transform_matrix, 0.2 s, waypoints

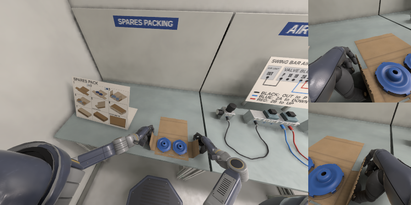R 378 -186 11, 12 57 -81, 99 -1 14, 28, tips 14 17 106, 16 78 107, 6 44 74, -10 41 66, -21 39 60. L 383 66 12, 9 -57 -81, -99 4 -13, 29, tips 14 -17 107, 16 -77 108, 6 -44 75, -10 -40 66, -22 -39 60. Base. Camera 109 13 657, 66 11 -74, 16 -99 0
right matrix: -0.068 0.991 0.117 0.378 0.822 -0.011 0.570 -0.186 0.566 0.135 -0.813 0.011; gripper: 0.028; thumb: 0.014 0.017 0.106; index: 0.016 0.078 0.107; middle: 0.006 0.044 0.074; ring: -0.010 0.041 0.066; little: -0.021 0.039 0.060
left matrix: -0.109 -0.990 0.088 0.383 -0.819 0.040 -0.573 0.066 0.564 -0.135 -0.815 0.012; gripper: 0.029; thumb: 0.014 -0.017 0.107; index: 0.016 -0.077 0.108; middle: 0.006 -0.044 0.075; ring: -0.010 -0.040 0.066; little: -0.022 -0.039 0.060
base: 0.000 0.000 0.000

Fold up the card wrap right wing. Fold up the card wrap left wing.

right matrix: -0.069 0.991 0.117 0.378 0.821 -0.011 0.571 -0.179 0.567 0.135 -0.813 0.018; gripper: 0.029; thumb: 0.017 0.015 0.106; ring: -0.010 0.041 0.065
left matrix: -0.106 -0.990 0.091 0.384 -0.816 0.034 -0.577 0.059 0.568 -0.135 -0.812 0.019; thumb: 0.017 -0.016 0.107; index: 0.016 -0.077 0.107; little: -0.021 -0.039 0.059
base: 0.000 0.000 -0.001
